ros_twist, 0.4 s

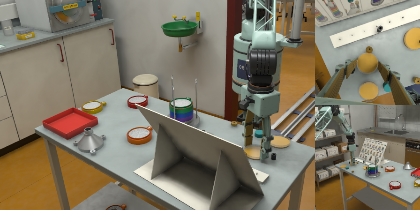R 852 424 32, 0 0 -100, -46 -89 1, 88. Base. Camera 1877 890 756, -66 -62 -44, -66 75 -6

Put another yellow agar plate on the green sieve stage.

twist: {linear: {x: 0.001, y: 0.000, z: 0.019}, angular: {x: 0.00, y: 0.00, z: 0.00}}
gripper: {position: 0.081}
cmd_vel: {linear: {x: 0.000, y: 0.000}, angular: {z: 0.000}}
